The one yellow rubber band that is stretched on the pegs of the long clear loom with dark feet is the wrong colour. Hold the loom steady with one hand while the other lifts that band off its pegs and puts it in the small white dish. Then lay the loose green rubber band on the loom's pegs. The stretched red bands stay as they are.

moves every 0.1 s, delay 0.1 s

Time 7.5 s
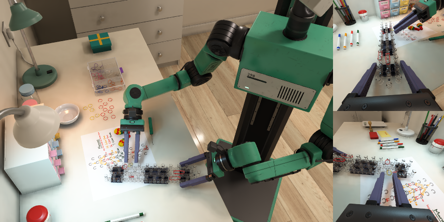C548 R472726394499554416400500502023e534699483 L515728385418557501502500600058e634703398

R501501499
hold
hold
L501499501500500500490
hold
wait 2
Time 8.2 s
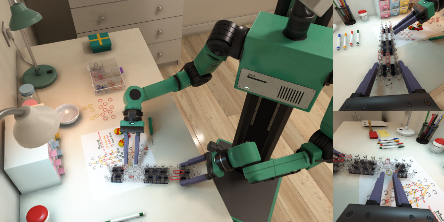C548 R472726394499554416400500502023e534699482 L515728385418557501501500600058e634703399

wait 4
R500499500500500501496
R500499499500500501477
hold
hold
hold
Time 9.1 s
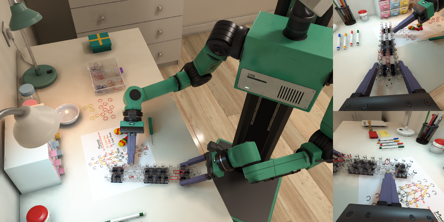C548 R472726393498554416400500502000e534699482 L515728385418557501501500600058e634703399

hold
R500498502
R499498503
R499498504
R500497504
R500497504
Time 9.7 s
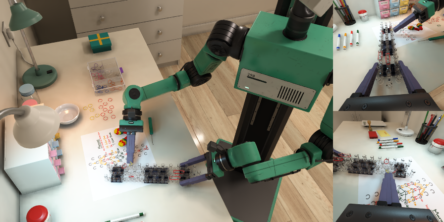C548 R471726395498554416400500502000e533698483 L515728385418557502502500600058e634703399

R500497504 L501499500
hold
R500499501
hold
hold
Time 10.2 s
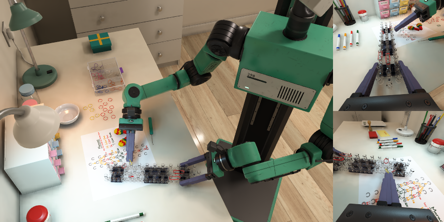C548 R471726396498554416400500502000e533698483 L515728385418557502502500600058e634703398

R500498503
R499498505
R499498506
R498499506
R498499506500500500500
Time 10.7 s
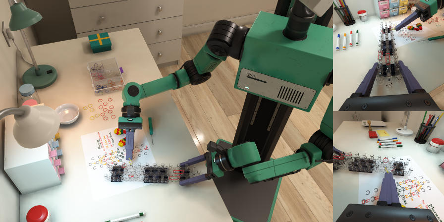C548 R470725398498554416400500502000e533698484 L515728385418557502502500600058e634703398

R499498506
R500498504
hold
hold
hold
hold
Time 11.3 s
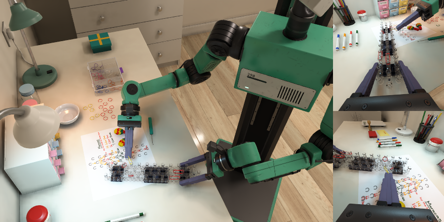C548 R469725399499554416400500502000e533698484 L515728385418557502503500600058e634703398

hold
hold
hold
hold
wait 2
R501496502
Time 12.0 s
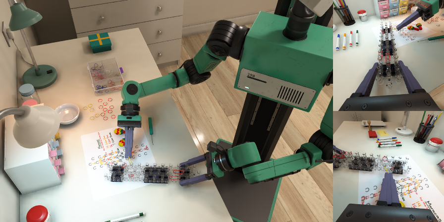C548 R469725399499554416400500502000e533698484 L515728385418557502502500600058e634703398

R500493502
R500492502
R500491502 L501499500
R501491501
R501491501
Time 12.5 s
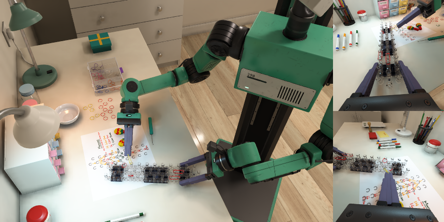C548 R469722399499554416400500502000e532697485 L515728385418557503503500600058e634703398

R501491500
R501491500
hold
hold
hold
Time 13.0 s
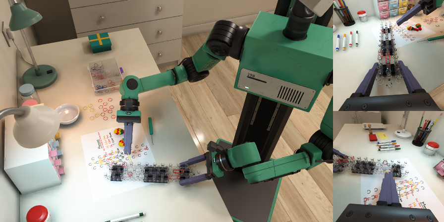C548 R469719399499555416400500502000e532697486 L515728385418557503503500600058e634703398

hold
hold
hold
hold
hold
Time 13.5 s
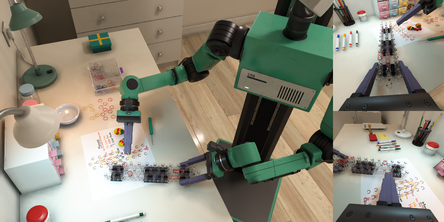C548 R469719399499554416400500502000e532697486 L515728385418557503503500600058e634703398

hold
hold
hold
hold
hold
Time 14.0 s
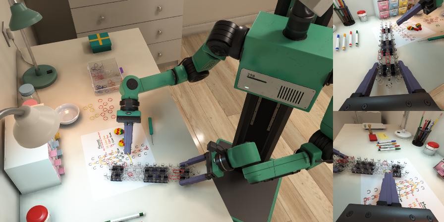C548 R469719399499554416400500502000e532697486 L515728385418557502503500600058e634703398

hold
hold
hold
hold
hold
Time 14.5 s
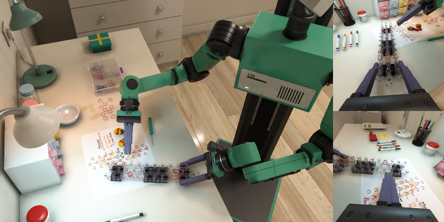C548 R469719399498554416400500502000e532697486 L515728385418557502502500600058e634703398

hold
hold
R488498510500504500500e500500498
R474496521500509500500e499499500
R468496526500514500500e501499503
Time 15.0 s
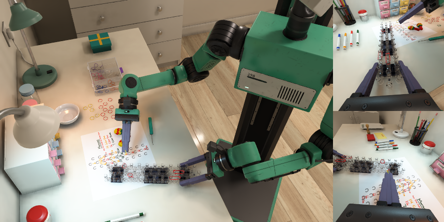C548 R464718403493554416400500508000e531696486 L515728385418558502502500600058e634702399

R467496526500518500500e504500504
R467496526500520500500e505500504
R467495527501520500500e504499503
R467496527501520500500
R467496527500519500500
